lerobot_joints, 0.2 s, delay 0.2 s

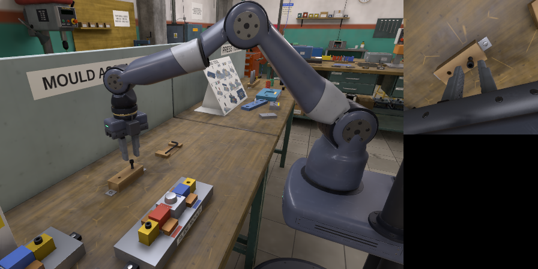R joints -22 55 52 0 73 40, 611 223 79, -1 0 -100, -32 -95 0, 26. Torso joints 524. Base. Camera 147 692 423, 40 -82 -41, -90 -44 1
{"j1.pos": -21.9, "j2.pos": 55.3, "j3.pos": 51.9, "j4.pos": 0.2, "j5.pos": 73.0, "j6.pos": 40.3, "grip.pos": 23, "t1.pos": 524.4, "forward.pos": 0.0, "left.pos": 0.0, "turn_left.pos": 0.0}

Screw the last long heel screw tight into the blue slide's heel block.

{"j1.pos": -22.0, "j2.pos": 56.5, "j3.pos": 52.4, "j4.pos": 0.2, "j5.pos": 71.5, "j6.pos": 40.4, "grip.pos": 0, "t1.pos": 524.4, "forward.pos": 0.0, "left.pos": 0.1, "turn_left.pos": 0.0}
